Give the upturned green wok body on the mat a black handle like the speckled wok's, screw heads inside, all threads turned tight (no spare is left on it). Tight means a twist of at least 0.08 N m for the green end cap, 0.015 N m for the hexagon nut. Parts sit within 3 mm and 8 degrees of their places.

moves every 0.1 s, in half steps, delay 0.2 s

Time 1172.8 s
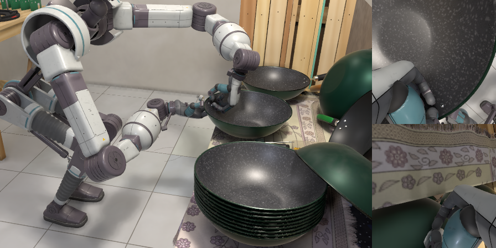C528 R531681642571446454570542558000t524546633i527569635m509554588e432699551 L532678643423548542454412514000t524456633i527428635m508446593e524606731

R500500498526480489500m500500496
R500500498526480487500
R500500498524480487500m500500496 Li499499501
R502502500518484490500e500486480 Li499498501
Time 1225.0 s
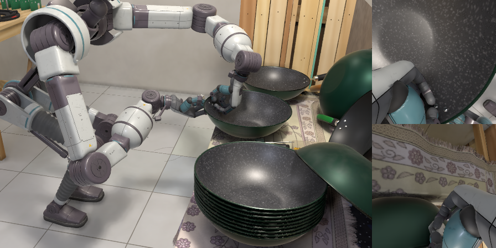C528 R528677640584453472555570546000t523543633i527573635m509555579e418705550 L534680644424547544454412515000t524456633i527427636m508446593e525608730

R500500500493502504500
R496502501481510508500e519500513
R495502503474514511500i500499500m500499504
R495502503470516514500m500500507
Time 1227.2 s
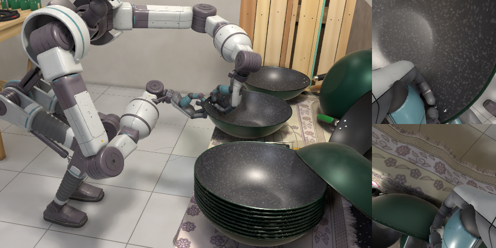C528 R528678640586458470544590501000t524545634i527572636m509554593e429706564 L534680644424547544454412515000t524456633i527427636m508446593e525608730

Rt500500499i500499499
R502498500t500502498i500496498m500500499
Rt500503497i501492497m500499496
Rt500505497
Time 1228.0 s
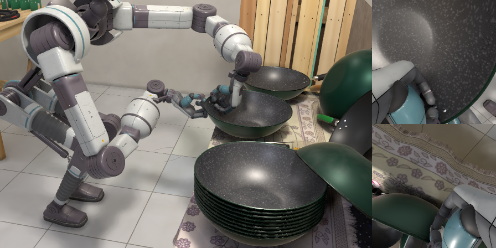C528 R529678640586458470545589503000t524547633i527570636m509554588e428706563 L534680644424547544454412515000t524456633i527427636m508446593e525608730

R498500500528484488500t501504498i501495498m500500496
R500498500528484486500m500500496
R500498500528484486500t501505497i501494497m500500496
R500500498528484488500t502506497m500501497e481494467
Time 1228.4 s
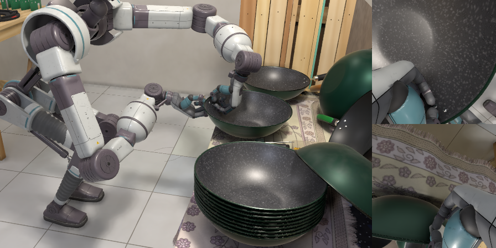C528 R529678640585456470552581527000t524547633i528570636m509554583e423706556 L534680644424547544454412515000t524456633i527428635m508446593e525608730

R500500500521488492500t502507497i501493497
R500500500509494496500m500501499
Rt502506497i501495497m500501499
Rt501504498i500497498
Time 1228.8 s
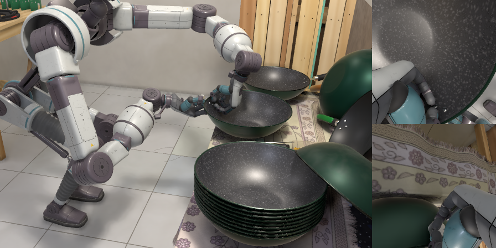C528 R529678640584455470555571545000t524547633i528569635m509555579e419705552 L534680644424547544454412515000t524456633i527428635m508446593e525608730

Rt501503498m500500501
Rt501501499i500499499m500500501
Rt500500501i501500500
Rt500499500i500501500m500500499
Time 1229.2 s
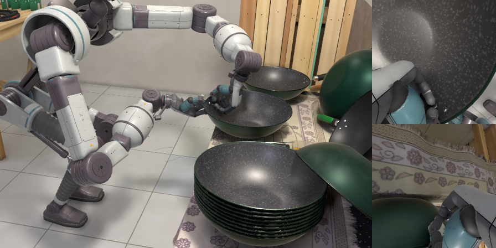C528 R529678640584454470555570545000t524547633i527569635m509556579e419705552 L534680644424547544454412515000t524456633i527428635m508446593e525608730

hold
Rt500498500i500502501
Rt500498500i500502500
Rt500496500i500505500
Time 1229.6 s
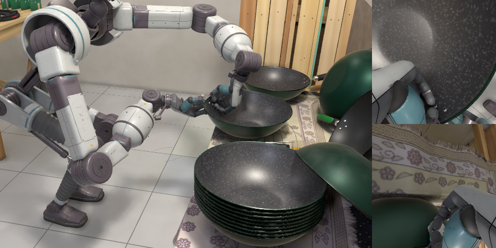C528 R529677640584454470555570545000t524545634i528570636m509556579e419705552 L534680644424547544454412515000t524456633i527428635m508446593e525608730

Rt500497500
hold
hold
R500500500494504501500
R498500500483510507500
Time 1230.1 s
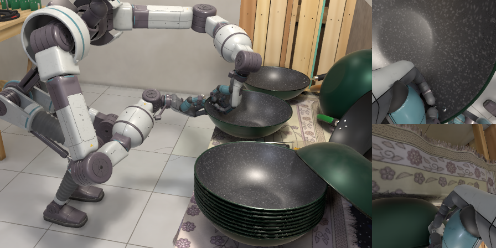C528 R529678640584454470555571545002t524542634i528574635m509556579e419705552 L534680644424547544454412515000t524456633i527428635m508446593e525608730

R498500500474512511500m500499505
R498500500472514512500i499500500m500500507
R500500500472516512500m500501509
R500500502472516514500m500500508e527500533
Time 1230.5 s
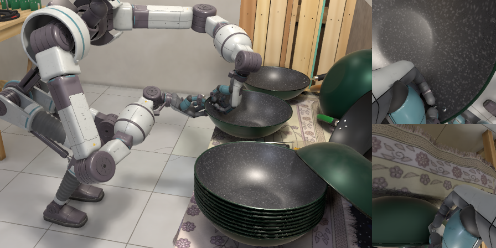C528 R528678640585455471552580528002t524542634i527575635m509555583e423706556 L534680644424547544454412515000t524456633i527428635m508446593e525608730

R500500500472516514500m500499506
R500500500472516512500m500499505
R500500500478512511500
hold
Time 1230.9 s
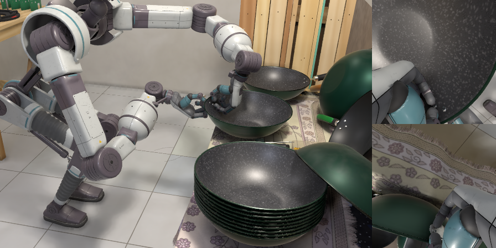C528 R528678640586457471546589504002t524542634i527575635m509554591e428706562 L534680644424547544454412515000t524456633i527428635m508446593e525608730

hold
hold
R500500502500502500500
hold
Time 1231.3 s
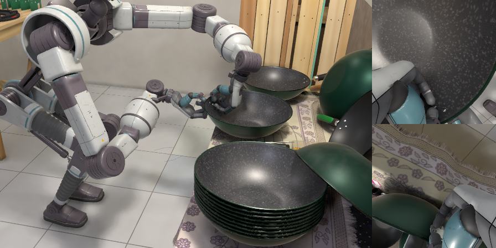C528 R528678640586458471543590499002t524542634i527575635m509554593e429706564 L534680644424547544454412515000t524456633i527428635m508446593e525608730

hold
R504500497t500504499i500497500
R505498497t501505499i501495500
R506498499
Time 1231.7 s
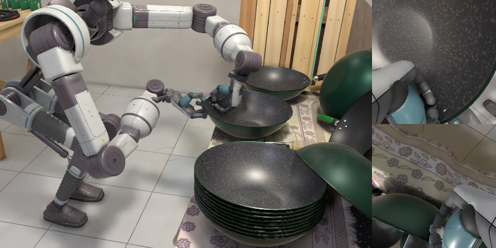C528 R528678640586458470543590499002t524542633i527574635m509554593e429706565 L534680644424547544454412515000t524456633i527428635m508446593e525608730

Rt500504500i500495500
Ri500501500
Rt500498500i499500500
Rt501501498i501497498m500500499 Li500499501
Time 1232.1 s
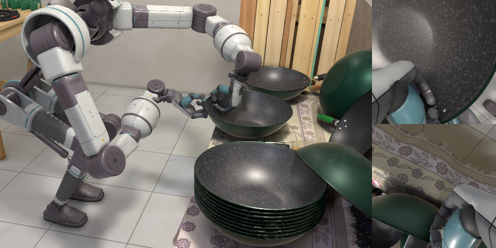C528 R529678640586458470543590499000t524547633i527571635m509554593e429706565 L534680644424547544454412515000t524456633i527428635m508446593e525608730

R500500500502500498500t501503498i501494498m500499496
R500500500513494493500t501505497i501493497
R500498500522488489500m500500496
R500498498528484488500t500506498i501493497m500500496
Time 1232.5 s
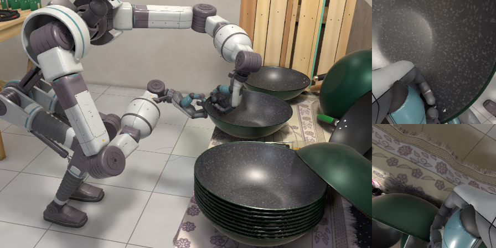C528 R529678640585457470546588506000t524547632i527570635m509554589e428706564 L534680644424547544454412515000t524456633i527427635m508446593e525608730

R500500498528484488500m500500496
R500500500528484488500m500500496e481494465
R500498500528484486500m500500496
R500498500528484486500 Li499501500
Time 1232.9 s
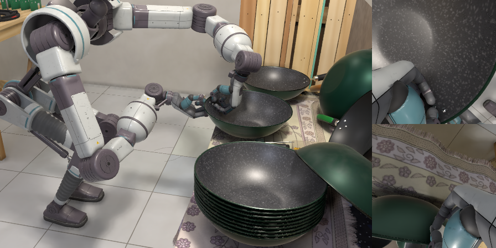C528 R529678640585456470552581526000t523547633i527570635m509554585e424706557 L534680644424547544454412515000t524456633i527427636m508446593e525608730

R500500498526486489500t502505497m500500496
R500500498517490493500
hold
Rt502506497m500501498
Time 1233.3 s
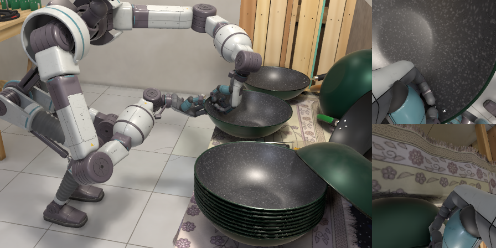C528 R529678640583454469555570546000t523547633i527569635m509554580e419705552 L534680644424547544454412515000t524456633i527428636m508446593e525608730

hold
Rt502504498i501496498 Li500499500
Rt500501499i500498499m500500501
Rt500499500i500501500m500499501
hold
Rt500498500i500502500
hold
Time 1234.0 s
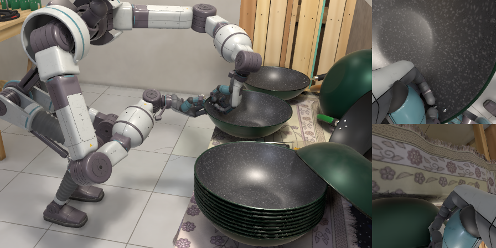C528 R529677640584454470555570545000t523544633i527571635m509554580e419705552 L534680644424547544454412515000t524456633i527427635m508446593e525608730

Rt500497500i499503500
Rt500498500i499503500
Ri499503500
Ri499503500 Li500501500
R500500502498502500500
R500500502489506506500i500501501
R498502500478512511500
R498500500472514512500m500500505e527502525
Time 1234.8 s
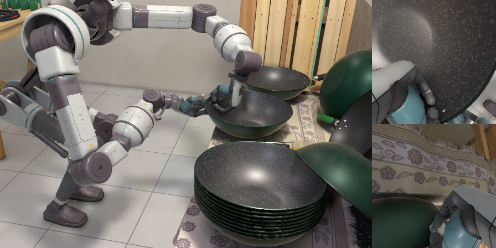C528 R529677640584454470555571544001t523543633i527575635m509554580e420705553 L534680644424547544454412515000t524456633i527428635m508446593e525608730

R498502500472516512500i500499500m500500507 Li500499500
R500500500472516514500t501500501m500500508
R500500500472516514500m499500507
R500498502472516512500m499500506
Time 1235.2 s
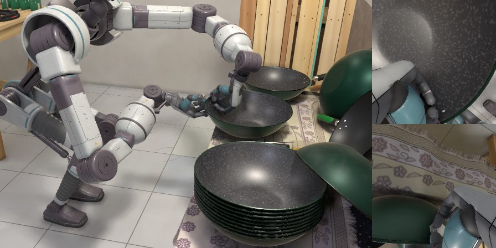C528 R528678640585456471551583522001t523543633i527574636m509554585e425706559 L534680644424547544454412515000t524456633i527427635m508446593e525608730

R500500500474514511500
R500500500483510507500
hold
Rm500500501
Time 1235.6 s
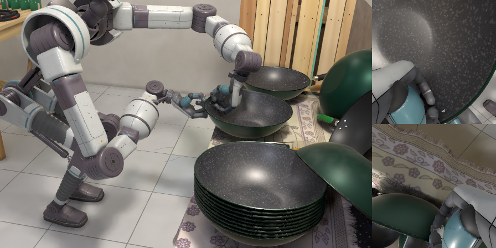C528 R529678640586458471544590500001t524543634i527574636m508554592e429707564 L534680644424547544454412515000t524456633i527427635m508446593e525608730

hold
Rt500502500i500498500
R502500502t500505500i500495500
R507498503500502500500
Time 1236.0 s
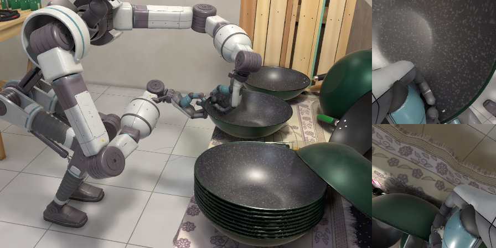C528 R529678640586458470544590499000t524544634i527573636m508554593e429707565 L534680644424547544454412515000t524456633i527427635m508446593e525608730

Rt500505500i501495500
Rt500504500i500499500
Rt500500499i500498499
Rt501503497i501496497m500500498
